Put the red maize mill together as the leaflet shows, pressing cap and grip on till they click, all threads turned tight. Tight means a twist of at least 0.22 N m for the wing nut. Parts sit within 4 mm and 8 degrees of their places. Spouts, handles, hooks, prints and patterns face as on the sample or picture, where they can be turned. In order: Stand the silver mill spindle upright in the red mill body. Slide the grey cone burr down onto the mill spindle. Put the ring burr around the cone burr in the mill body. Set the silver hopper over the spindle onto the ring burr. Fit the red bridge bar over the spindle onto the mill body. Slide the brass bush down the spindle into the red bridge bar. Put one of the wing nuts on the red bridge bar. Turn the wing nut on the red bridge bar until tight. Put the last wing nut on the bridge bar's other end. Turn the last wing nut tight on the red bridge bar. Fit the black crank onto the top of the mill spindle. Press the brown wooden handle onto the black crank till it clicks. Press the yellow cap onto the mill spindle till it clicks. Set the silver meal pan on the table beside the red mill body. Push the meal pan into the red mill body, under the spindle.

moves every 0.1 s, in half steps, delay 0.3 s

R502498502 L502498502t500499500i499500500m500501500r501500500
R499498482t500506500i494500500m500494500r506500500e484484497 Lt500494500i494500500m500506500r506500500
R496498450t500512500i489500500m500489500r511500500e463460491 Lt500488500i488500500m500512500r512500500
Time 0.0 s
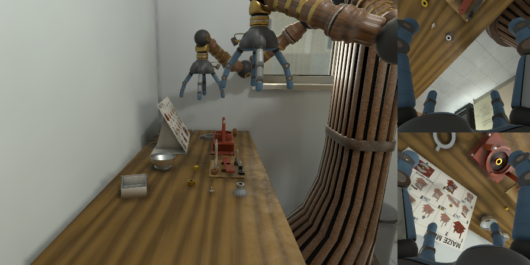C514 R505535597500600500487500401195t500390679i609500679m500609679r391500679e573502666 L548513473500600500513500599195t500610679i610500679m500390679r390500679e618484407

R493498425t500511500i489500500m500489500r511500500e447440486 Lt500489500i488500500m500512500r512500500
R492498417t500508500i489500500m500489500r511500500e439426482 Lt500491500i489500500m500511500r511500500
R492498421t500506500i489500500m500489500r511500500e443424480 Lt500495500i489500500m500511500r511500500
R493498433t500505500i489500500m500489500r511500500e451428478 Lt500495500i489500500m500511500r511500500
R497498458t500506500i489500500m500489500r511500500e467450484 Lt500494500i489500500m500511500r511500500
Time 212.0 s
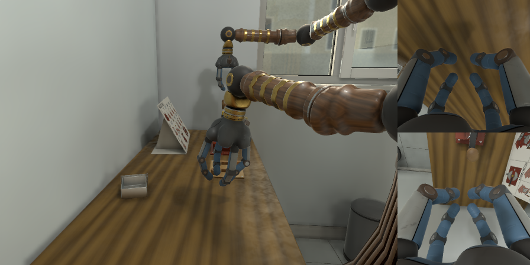C514 R540527629500600499429501571028t500476679i524500679m500524679r476499679e644457616 L516578431483598508596515521042t500531679i531500679m500469679r469500679e577514334

R506490527e492490499
R503494512
hold
hold
L502498498
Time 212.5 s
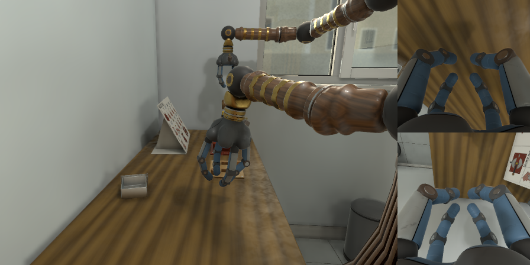C514 R542524639500600499429501571028t500476679i524500679m500524679r476499679e644454616 L516578431483598508596515522042t500531679i531500679m500469679r469500679e577514333

hold
R502498496
R502498494
L500498496
hold
hold
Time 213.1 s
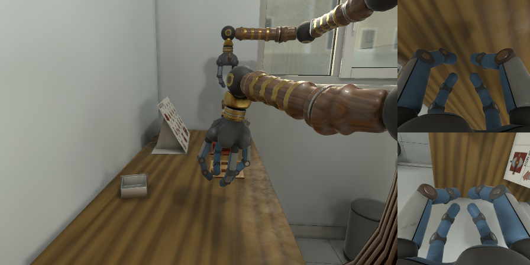C514 R542524639500600500429500571028t500476679i524500679m500524679r476499679e644454617 L516578431483598508596515522042t500531679i531500679m500469679r469500679e577514333

hold
Le507514511
L502500498e526532522
Le538544533
Le541546537
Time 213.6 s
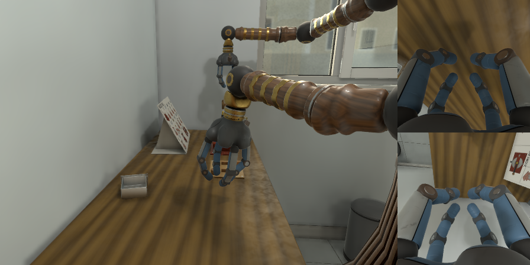C514 R542524638500600500429500571028t500476679i524500679m500524679r476499679e644454616 L516578431483598508596515522042t500531679i531500679m500469679r469500679e578513333

Le541544541
Le541540545
Le539538547
Le537538547
Le535536549
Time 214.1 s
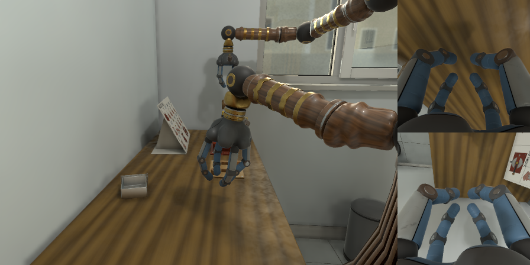C514 R542524638500600500429500571028t500476679i524500679m500524679r476499679e644455617 L516578431483598508596515522042t500531679i531500679m500469679r469500679e588524341

Le534534551
Le532530552
Le532528552
Le530526554
L502500498e528524554
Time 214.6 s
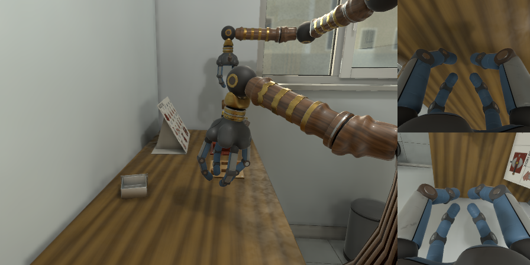C514 R542524638500600500429500571028t500476679i524500679m500524679r476499679e644455617 L516578431483598508596515521042t500531679i531500679m500469679r469500679e599533352

Le524522552
Le522518552
Le520516550
R500498496 Le518514549
Le517514547
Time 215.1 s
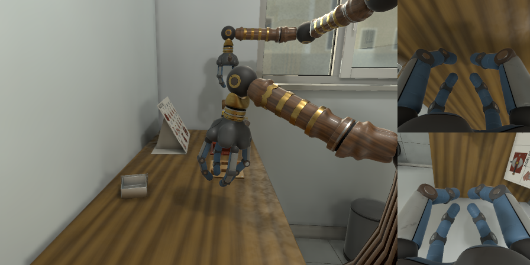C514 R542524638500600500429500571028t500476679i524500679m500524679r476499679e644455616 L516578431483598508596515522042t500531679i531500679m500469679r469500679e608540365

Le515512545
Le513510541
Le511508539
Le509506537
Le508506535
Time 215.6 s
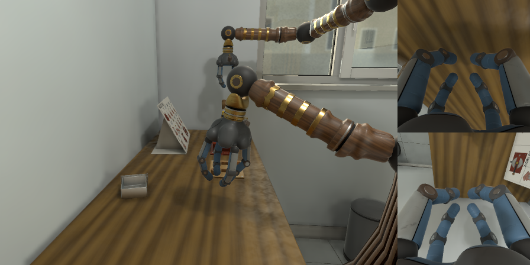C514 R542525638500600500429500571028t500476679i524500679m500524679r476499679e644455616 L516578431483598508596515522042t500531679i531500679m500469679r469500679e614543376

Le506504532
L500498498
hold
hold
L498500500
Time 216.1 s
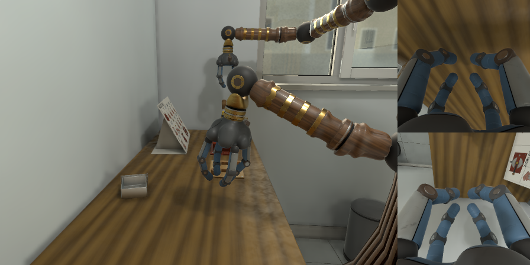C514 R542524638500600500429500571028t500476679i524500679m500524679r476499679e644455616 L516578431483598508596515522042t500531679i531500679m500469679r469500679e617544384

L475502512500500498500
L450502526
L433502539498500496500
L423502544496500496500
L416502548496500496500e426482631
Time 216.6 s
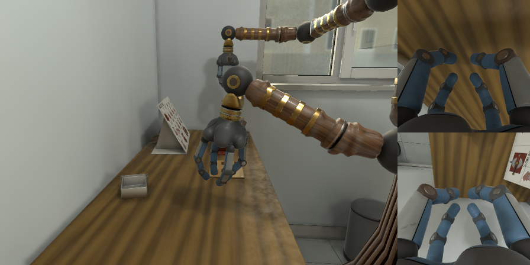C514 R542524638500600500429500571028t500476679i524500679m500524679r476499679e644455616 L512578433484598508597514521042t500531679i531500679m500469679r469500679e616545388

L412500548496500496500
L408500545496498496500
L406500551496500496500
L404500553496500496500
L404500553496500496500
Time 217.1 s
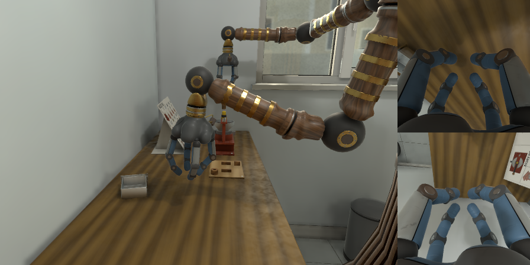C514 R541525639500600500429500571028t500476679i524500679m500524679r476499679e644455617 L490579446489599506597509521042t500531679i531500679m500469679r469500679e598542421

L404502551496500498500
L404500551496500498500
L410502550498498498500
L416502546498498498500
L427506539498500498500
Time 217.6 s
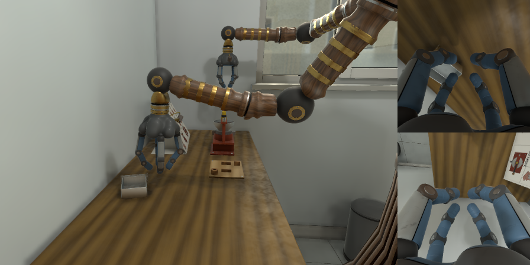C514 R541525638500600500429500571028t500476679i524500679m500524679r476499679e644455617 L464581460496600502598504521042t500531679i531500679m500469679r469500679e572526442

L438510532500500498500
L456516523500500500500
L477520512
L492516503
L500506498
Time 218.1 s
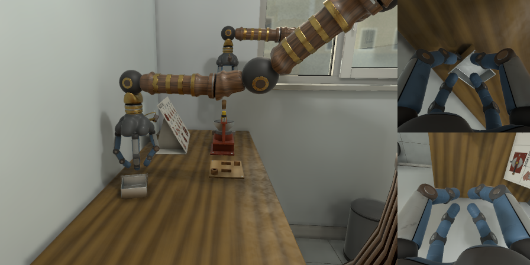C514 R541525638500600500429500571028t500476679i524500679m500524679r476499679e645455617 L443584472501600500598499521042t500531679i531500679m500469679r469500679e544502448

hold
L504500496
L502500496
hold
L502500496
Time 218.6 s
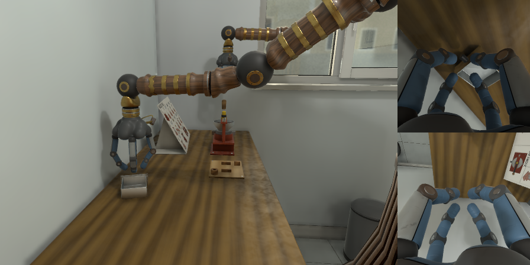C514 R542524638500600500429500571028t500476679i524500679m500524679r476499679e645455617 L441586473500600500598500521042t500531679i531500679m500469679r469500679e543501448

L502516496
L502532496
L502538498
L502536498
L502528496
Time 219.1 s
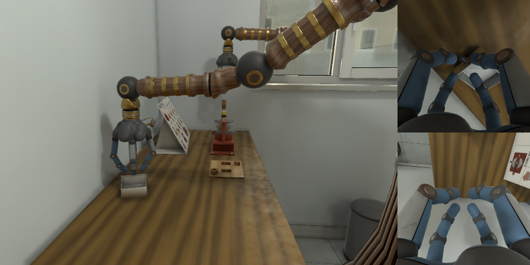C514 R542524638500600500429500571028t500476679i524500679m500524679r476499679e645455617 L441589473500600500598500522042t500531679i531500679m500469679r469500679e542501447

L502518496
L504508498
hold
hold
hold
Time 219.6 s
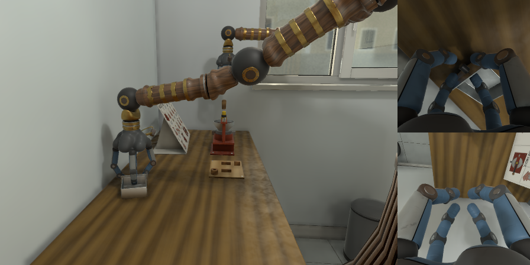C514 R542524638500600500429500571028t500476679i524500679m500524679r476499679e645455617 L441597473500600500598500521042t500531679i531500679m500469679r469500679e539498445

hold
hold
L502496494
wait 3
L504498496t500495500i495500500m500505500r505500500
hold
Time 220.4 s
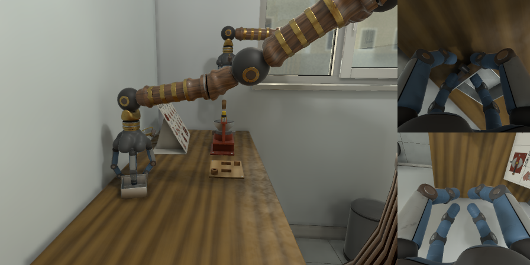C514 R542524638500600500429500571028t500476679i524500679m500524679r476499679e645455617 L441597473500600500598500521042t500531679i531500679m500469679r469500679e539499444

Lt500495500i495500500m500505500r505500500
Lt500495500i495500500m500505500r505500500
Lt500495500i495500500m500505500r505500500
Lt500495500i495500500m500505500r505500500
Lt500495500i495500500m500506500r500500499
Lt500495500i495500500m500506500r500500499
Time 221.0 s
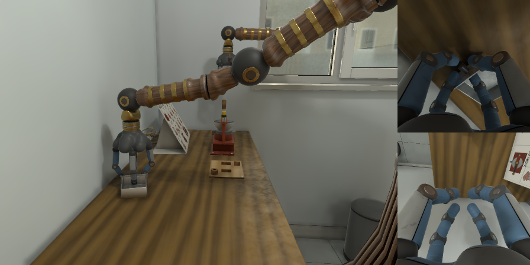C514 R542524638500600500429500571028t500476679i524500679m500524679r476499679e645455617 L441597473500600500598500521029t500524679i525500679m500475679r475500679e539499444

Lt500494500i494500500m500506500
Lt500494500i494500500m500506500
Lt500499500i499500500m500506500
Li500500499m500504499
Lt500491495i487501493m500511493r511500495
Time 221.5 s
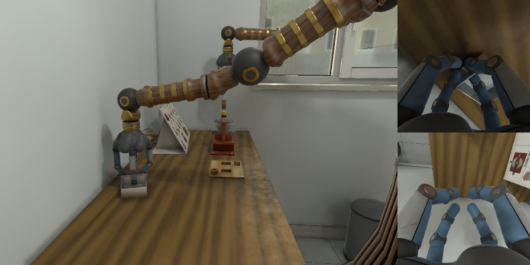C514 R542524638500600500429500571028t500476679i524500679m500524679r476499679e645455617 L441597473500600500598500521013t500516680i518500680m500483680r475500679e539499444

Lt500483491i477500487m500520487r521500489
Li477500487m500520487
Lt500486492i479501488
L508488499
L514474501r519501490
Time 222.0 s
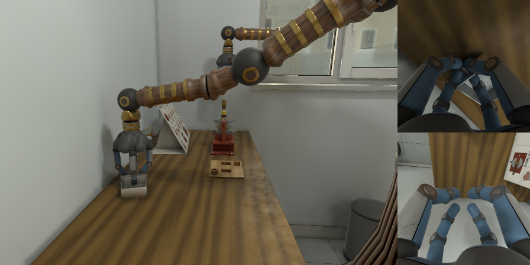C514 R542525638500600500429500571028t500476679i524500679m500524679r476499679e645455617 L441598473500600500598500521009t500514679i516499679m500485679r476500678e539499444

L531468510500506498500
L555468522500514498500t500485491i479501487m500521486r521501488
L574468531500518500500t500484491i477501487m500522486r522501488e570546531
L588466536498522500500t500482489i475501484m500525484r525501486e578546530
L595466541498526498500t500481488i473501483m500527482r527501484
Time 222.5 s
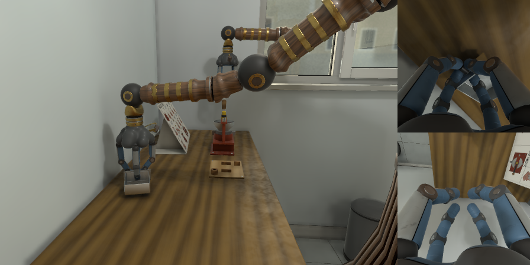C514 R541524638500600500429500571028t500476679i524500679m500524679r476499679e645455617 L446593475500600501598500518009t500514679i516500679m500486679r476500679e544503447

L597468543498526498500
L595468541500526498500
L595468543500526498500
L595468543498526498500
L597466543498526498500
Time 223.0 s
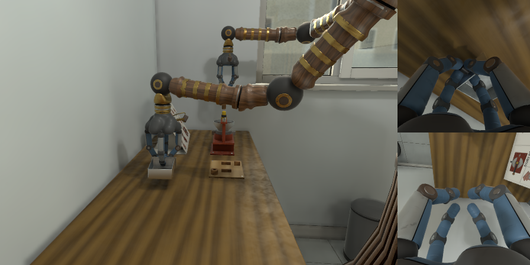C514 R542524638500600500429500571028t500476679i524500679m500524679r476499679e645455617 L470584486499600500600501496008t500514679i516499679m500486679r476500678e567519452

L597466543500526498500
L595468543500526498500
L595468545498526496500
L595466547498526498500
L583468546498522498500
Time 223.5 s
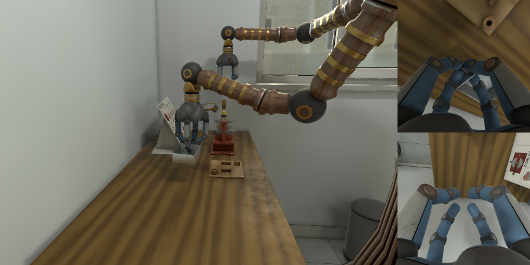C514 R542524638500600500429500571028t500476679i524500679m500524679r476499679e644455617 L496575498499600501596501472008t500514679i516499679m500486679r476500678e585528450

L565476541498518498500e521498518
L552480536500516498500e520492526
L548478534500514498500e531486536
L553476540500516498500e546478554
L561474549500520500500i473502483m501527482r527500483e554474560
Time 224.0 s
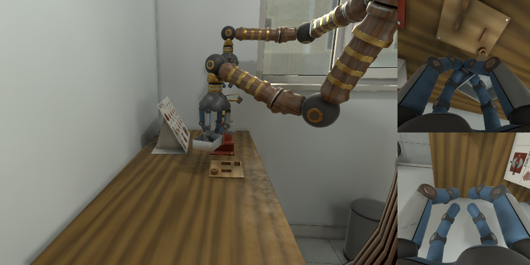C514 R542525638500600500429500571028t500476679i524500679m500524679r476499679e644455617 L517567511499600500588501452008t500514679i516499679m500486679r476500678e595531450

L566470557498522500500e552470560
L569468565498522500500e546466557
L569466571498524500500e542464555
L569464575500526500500e540462555
L571464575500526500500e533464548
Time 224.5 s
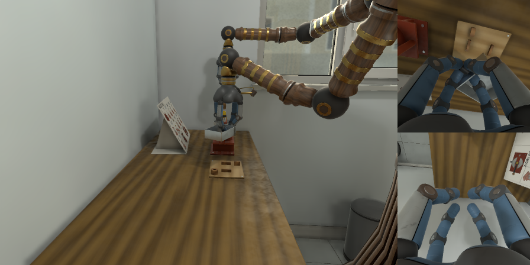C514 R542524638500600500429500571028t500476679i524500679m500524679r476499679e644455617 L533561525501600501578500437008t500514679i516500679m500486679r477500678e608527461

L571464575500526502500e525466542
L571464575500526502500e519466539
L571464575500524500500e515464539
L571466573500524500500e515462539
L571470575500526500500e515458539
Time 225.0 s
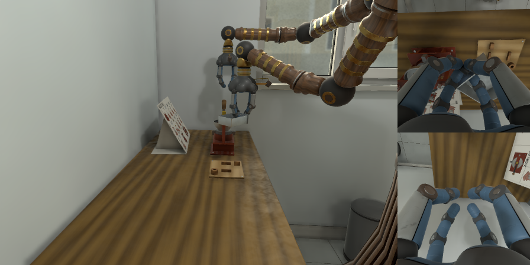C514 R542525638500600500429500571028t500476679i524500679m500524679r476499679e644455617 L552552546500600500560500420008t500514679i516500679m500486679r477500678e619518473

L569482575502526500500e513460537
L567508571502526500500e510468529
L558540558502526500500i474503484e505480516
L539572539502524500500e498496502
L523596520502524500500e491512491
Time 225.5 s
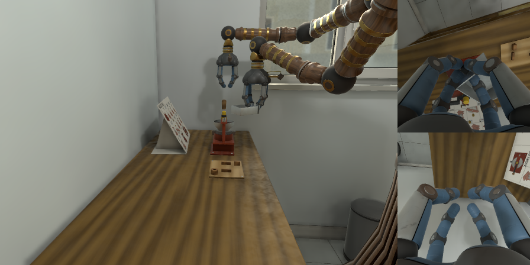C514 R542525638500600500429500571028t500476679i524500679m500524679r476499679e644455617 L572547570500600499537499407008t500514679i516500679m500486679r477500678e625508484

L508608505502526500500e485520485
L502606498504526500500e481520485
L500602494502524500500e479516486
L498592494502520500500e479510490
L498576494502516500500e482504495
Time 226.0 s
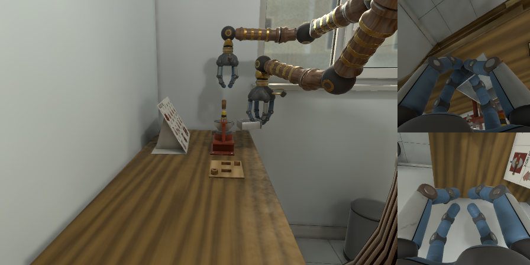C514 R541525638500600500429500571028t500476679i524500679m500524679r476499679e644455616 L578569577500600499516499401008t500514679i516500679m500486679r477500678e624509483

L498560494502512500500
L498546494t499481488r527502484
L500528496
hold
hold
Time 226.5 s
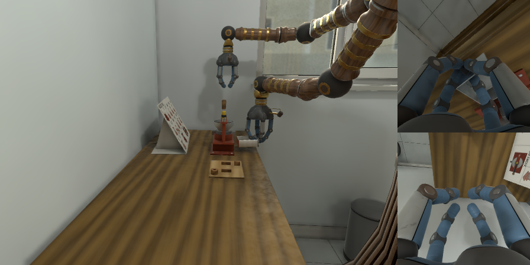C514 R542524638500600500429500571028t500476679i524500679m500524679r476499679e644454617 L578591576501600499500499400008t500514679i516500679m500486679r477500678e619512480

L500496496
hold
hold
hold
L500496498
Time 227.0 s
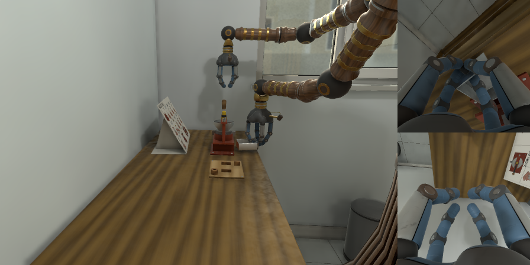C514 R542524638500600500429500571028t500476679i524500679m500524679r476499679e644455617 L578594576501600500500500400008t500514679i516500679m500486679r477500678e619513480

hold
L500496498
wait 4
Le480500499
Le472502496
Le472502496
hold
hold
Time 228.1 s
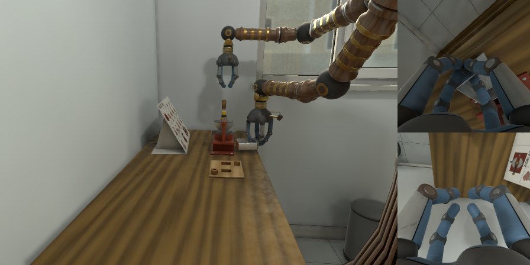C514 R542524638500600500429500571028t500476679i524500679m500524679r476499679e644455617 L578594576500600500500500400008t500514679i516500679m500486679r477500678e616514479

hold
hold
L492500495500498506500
L484504497497494510500
L480504499497496508500
L482498501
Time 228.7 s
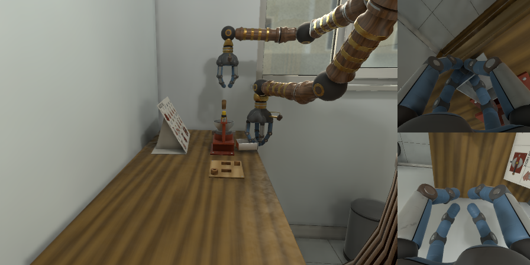C514 R542524638500600500429500571028t500476679i524500679m500524679r476499679e644455617 L578594576500600500500500400008t500514679i516500679m500486679r477500678e614514478

L490496503
L495496508
L492496499500504502500
L485498489500510504500
L481506481501514508500
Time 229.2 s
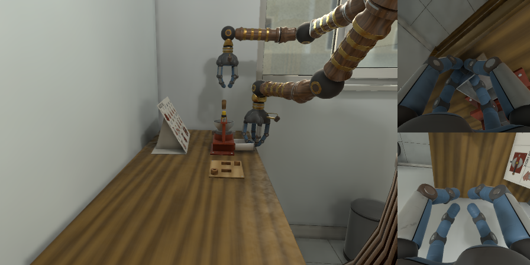C514 R541525638500600500429500571028t500476679i524500679m500524679r476499679e644455617 L573595577496600498503498400008t500514679i516500679m500486679r477500678e612512480

L481508481501516510500
L485508485501512512500
L488506493501504512500
L496504498
L500500498
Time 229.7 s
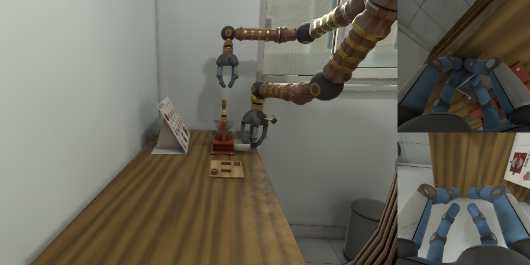C514 R542524638500600500429500571028t500476679i524500679m500524679r476499679e644455617 L569596575491600499493498400008t500514679i516500679m500486679r477500678e611514478

hold
hold
Lt499485491i480502489m501520487r521502488
Lt500495497i493501496m500507496r508501496
Lt500501500i501500500m500499500r499500500
